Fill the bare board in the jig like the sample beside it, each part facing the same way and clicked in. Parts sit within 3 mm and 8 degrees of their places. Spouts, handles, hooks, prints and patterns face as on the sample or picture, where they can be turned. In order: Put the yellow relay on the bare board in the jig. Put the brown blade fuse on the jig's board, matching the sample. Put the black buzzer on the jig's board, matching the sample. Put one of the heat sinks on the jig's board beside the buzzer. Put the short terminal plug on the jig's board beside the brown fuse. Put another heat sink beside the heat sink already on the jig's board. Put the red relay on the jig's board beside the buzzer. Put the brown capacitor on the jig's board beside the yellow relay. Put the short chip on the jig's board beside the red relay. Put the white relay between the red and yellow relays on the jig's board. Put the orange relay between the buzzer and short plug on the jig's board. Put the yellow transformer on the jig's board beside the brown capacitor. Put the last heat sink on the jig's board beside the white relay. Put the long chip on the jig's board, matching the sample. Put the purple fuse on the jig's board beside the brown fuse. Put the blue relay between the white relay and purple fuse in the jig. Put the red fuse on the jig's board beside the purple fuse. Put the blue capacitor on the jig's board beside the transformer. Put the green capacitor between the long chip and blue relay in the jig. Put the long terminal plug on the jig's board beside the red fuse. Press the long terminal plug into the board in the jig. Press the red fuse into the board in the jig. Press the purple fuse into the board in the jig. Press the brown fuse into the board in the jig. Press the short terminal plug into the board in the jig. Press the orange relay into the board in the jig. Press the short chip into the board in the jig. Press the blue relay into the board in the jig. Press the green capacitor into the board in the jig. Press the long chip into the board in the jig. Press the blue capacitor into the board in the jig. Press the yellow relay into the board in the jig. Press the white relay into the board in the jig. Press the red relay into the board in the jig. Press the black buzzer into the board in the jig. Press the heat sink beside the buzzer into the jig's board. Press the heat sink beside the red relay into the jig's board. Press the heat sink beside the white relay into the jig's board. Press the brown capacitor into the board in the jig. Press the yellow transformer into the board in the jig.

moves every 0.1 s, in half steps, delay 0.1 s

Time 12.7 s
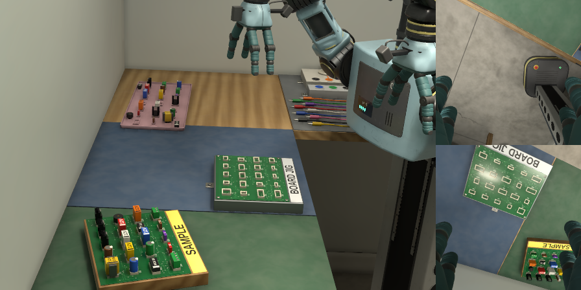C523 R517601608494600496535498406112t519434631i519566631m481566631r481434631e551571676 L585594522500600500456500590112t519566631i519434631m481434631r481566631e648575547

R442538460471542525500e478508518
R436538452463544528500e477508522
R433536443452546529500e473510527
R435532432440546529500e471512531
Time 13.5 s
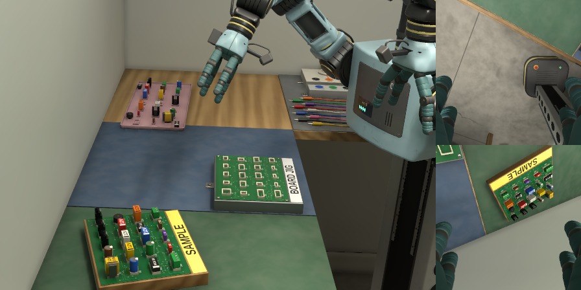C523 R496609584456574449496442419112t519434631i519566631m481566631r481434631e542575685 L585594522500600500456500590112t519566631i519434631m481434631r481566631e648575547

R505428415402478524500e468518544
R523400431408456535500e472518545
R541390453424436550500e478516542
R556398478445424566500e480516539
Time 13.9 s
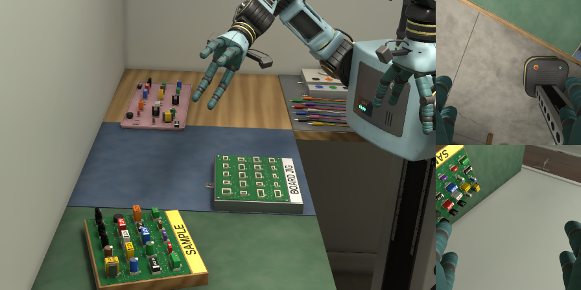C523 R498594570461528412522410462112t519434631i519566631m481566631r481434631e538577693 L585594522500600500456500590112t519566631i519434631m481434631r481566631e648575547

R571426503466418578500e483514536
R580470525486414583500e484514535
R587526548509412582500e487514532
R581578569531414578500e488512530
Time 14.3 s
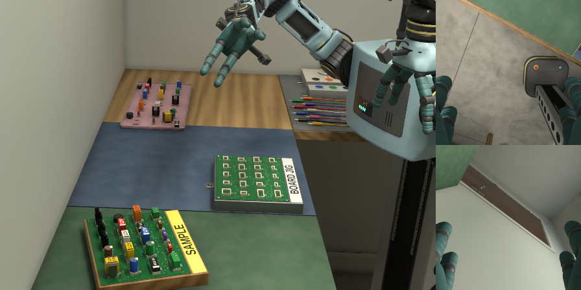C523 R512585571501506400571430496112t519434631i519566631m481566631r481434631e536579699 L585594522500600500456500590112t519566631i519434631m481434631r481566631e648575547

R562622595552418573500e490512529
R535654622569426567500e491510527
R503672650583436560500e493512526
R473672674593448553500e494510521
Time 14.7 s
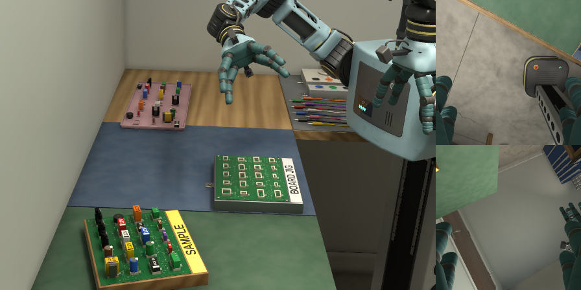C523 R520610590533546418591461515112t519434631i519566631m481566631r481434631e534581705 L585594522500600500456500590112t519566631i519434631m481434631r481566631e648575547

R445660692600460548500e495510520
R427636702604472544500e495508517
R416608709602482540500e495508514
R413578706599492537500e496508513
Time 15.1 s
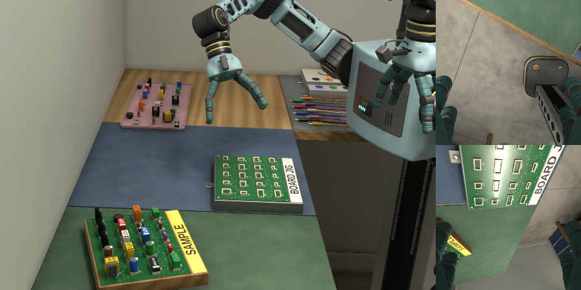C523 R509636624527590464596477516112t519434631i519566631m481566631r481434631e533583710 L585594522500600500456500590112t519566631i519434631m481434631r481566631e648575547

R416550697592498533500e496508510
R424524680585504529500e498506509
R434504660576508527500e497504506
R446492635566510523500e497504503
